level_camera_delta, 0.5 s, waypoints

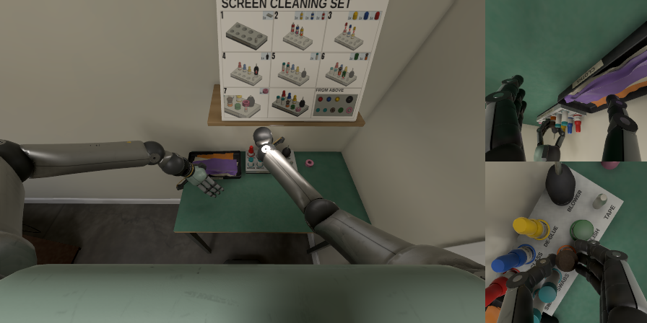R 143 717 516, 27 95 17, 57 -1 -82, 26, tips 0 -22 145, 23 22 146, 0 22 147, -23 21 146. L -148 690 389, 39 89 23, -52 1 85, 126, tips 0 75 145, 23 -74 147, 0 -74 147, -23 -74 147. Base. Head 0 54. Camera 784, 0 81 58, 100 0 0

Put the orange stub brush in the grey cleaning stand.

R500501500500500500504t500498500i500501500m500503500r500501500 L500500500500500500500t500500500i500500500m500501500r500500500 B500500500
